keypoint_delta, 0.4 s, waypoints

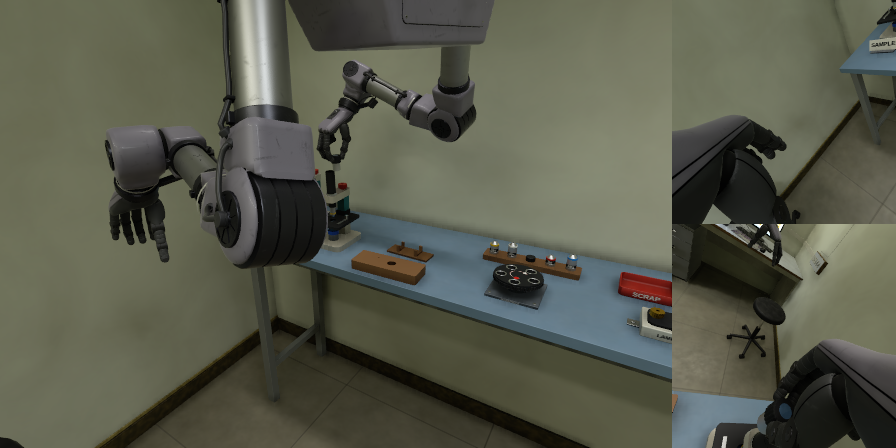R -11 261 1187, 3 100 2, -89 3 -46, 21, tips 15 28 124, 22 64 125, 5 65 125, -12 43 56, -28 40 51. L -354 305 688, 0 100 1, 60 1 -80, 96, tips 15 12 123, 26 -105 124, 5 -106 125, -16 -106 122, -40 -102 103. Base. Camera 561, -2 37 93, 100 4 0

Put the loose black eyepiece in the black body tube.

R478494526487500492512499508t505533486i499482493m500484493r500500500l500500500 L500500500500500499501500500 B500500500
